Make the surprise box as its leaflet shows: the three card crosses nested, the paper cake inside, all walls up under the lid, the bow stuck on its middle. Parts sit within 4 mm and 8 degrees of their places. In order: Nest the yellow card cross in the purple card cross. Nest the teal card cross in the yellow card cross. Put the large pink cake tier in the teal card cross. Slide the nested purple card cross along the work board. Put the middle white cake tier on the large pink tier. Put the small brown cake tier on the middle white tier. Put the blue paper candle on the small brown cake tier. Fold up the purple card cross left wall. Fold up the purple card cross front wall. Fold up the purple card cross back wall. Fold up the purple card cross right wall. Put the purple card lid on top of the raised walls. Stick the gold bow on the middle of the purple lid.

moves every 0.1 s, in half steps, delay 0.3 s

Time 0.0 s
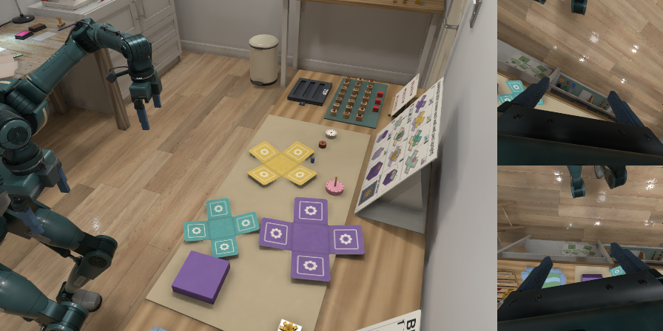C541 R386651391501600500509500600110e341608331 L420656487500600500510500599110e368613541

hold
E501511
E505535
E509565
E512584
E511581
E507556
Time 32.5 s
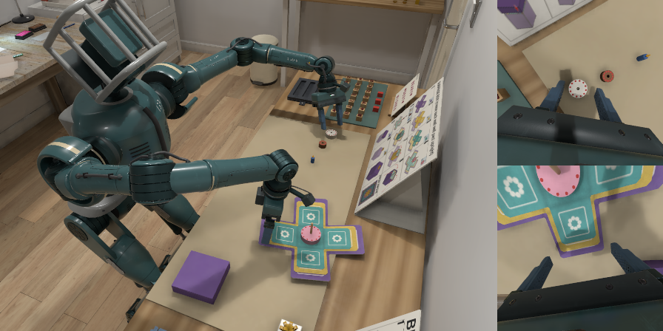C541 R505698418485599502488500401110e450623382 L567698528515591461407500462057e488644575

R497520499
R497538499499500498500
R499542498
R500530500
R500518500
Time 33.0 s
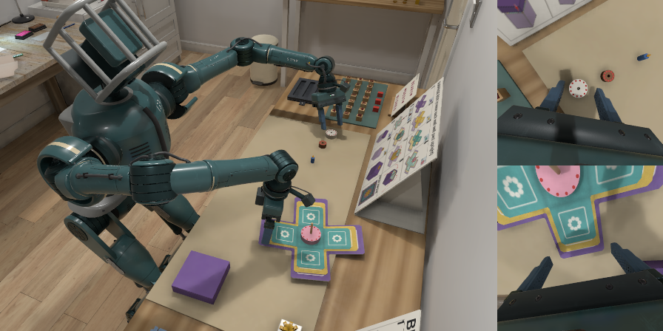C541 R505699418485599502488500401110e450623382 L567697528516591461407500462057e488644575

hold
hold
R500498500500500500484
hold
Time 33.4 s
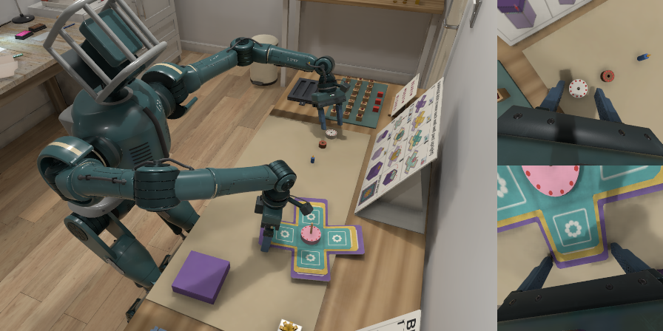C541 R505706418486599502488500401110e451626382 L567698528516591461407500462057e488644575

hold
hold
R498500501500498500500
R492500501500494500500
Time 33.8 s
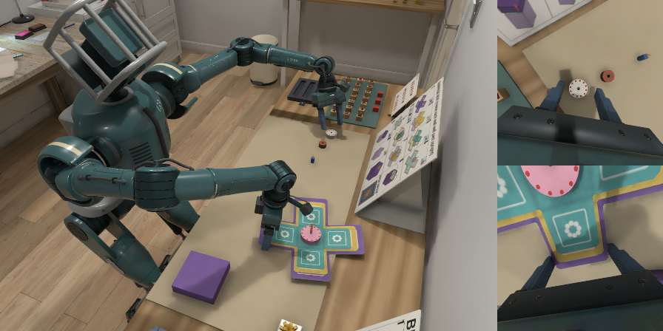C541 R505706417486599502488500401097e451626382 L567697528516591461407500462057e488644575

R482500503500490500497
R472500505500486500500
R464500508500482500500
R458500509500478500500
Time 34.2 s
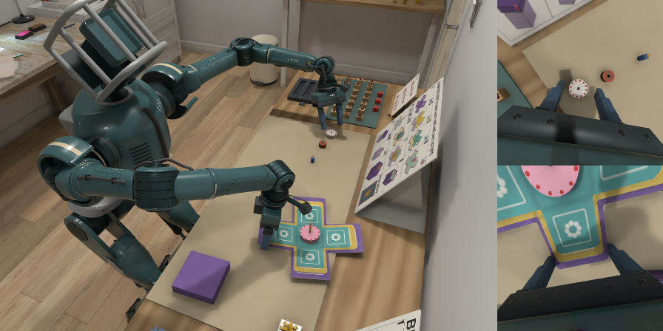C541 R504706418486599501491500400097e451626381 L567698528516591461407500462057e488644575

R452500509500476500500
R450500510501474502500e486480488
R451500512501472502500
R453500511500474500500
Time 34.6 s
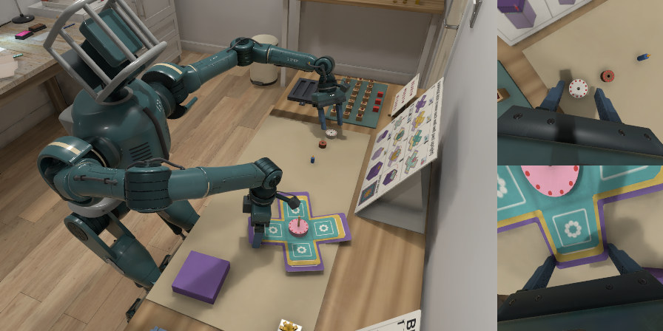C541 R495706419486599499505500400097e448623378 L567698528516591461407500462057e488644575

R457500511500476500500
R465500510501478502500
R473500507501482502500
R478500505500486500500
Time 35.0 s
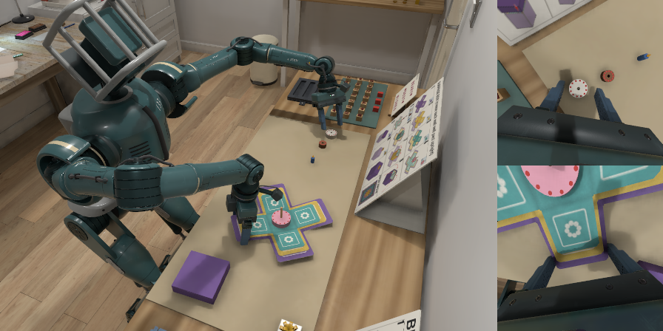C541 R485706422487599496525500403097e445620376 L567698528515591461407500462057e488644575

R484500504500492500500
R493500503500496500500
R498500501500498500513
hold
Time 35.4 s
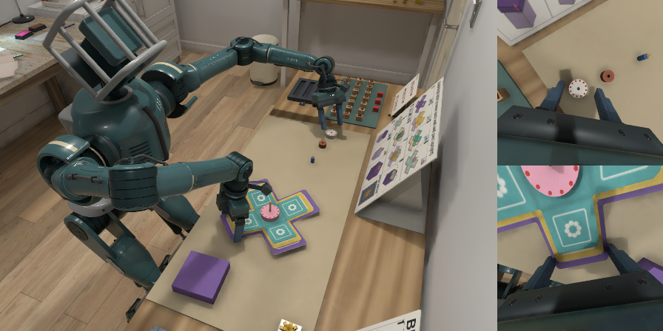C541 R479706423487599495537500407097e443618375 L567698528516591461407500462057e488644575

hold
hold
hold
hold
